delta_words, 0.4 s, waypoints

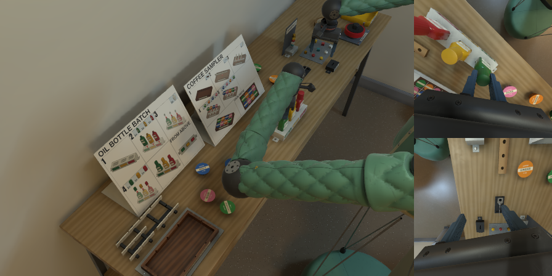R 506 1072 1443, 0 100 0, -92 0 40, 80. L 313 1150 1132, 0 100 0, -15 0 -99, 26. Base. Camera 1270, -1 75 66, 100 1 0

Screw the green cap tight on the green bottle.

R right 0 L right 0 cw 49 close 26 B500500500
